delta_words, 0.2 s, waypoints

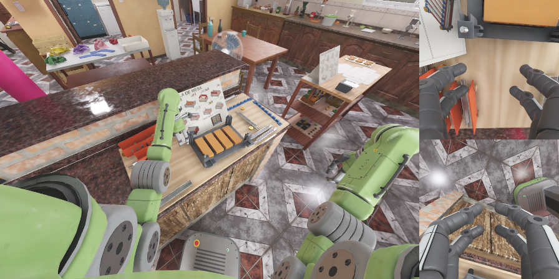R 522 557 246, 0 100 0, -49 0 -87, 16, tips 18 -16 147, 18 16 147, -18 16 147, -18 -16 147. L -161 588 484, 1 100 1, 54 0 -84, 75, tips 18 51 147, 18 -40 147, -18 -41 147, -18 41 147. Base. Camera 1670, 0 78 63, 100 0 0

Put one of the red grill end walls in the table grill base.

R right 0 tipaway 0 close 1t500500500i500500500m500500500r500500500 L left 53 down 10 near 13 ccw 1 tipleft 1 close 19t500490500i500512500m500512500r500488500 B500500500
